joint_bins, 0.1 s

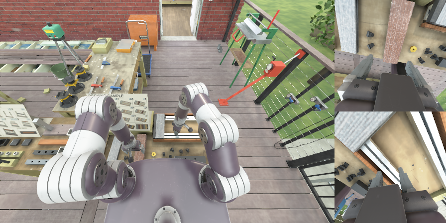R joints -17 50 30 89 0 10 -45, 418 -80 91, 2 0 -100, 88 -47 1, 46. L joints 4 -3 82 101 -50 1 47, 251 206 143, 0 1 -100, 2 -100 -1, 94. Torso joints 897. Base. Head 0 55. Camera 15 1 922, 57 0 -82, 0 -100 0

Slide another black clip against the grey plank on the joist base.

132 120 137 141 134 114 131 124 128 128 128 128 128 128 128 255 128 128 128 128 128 128
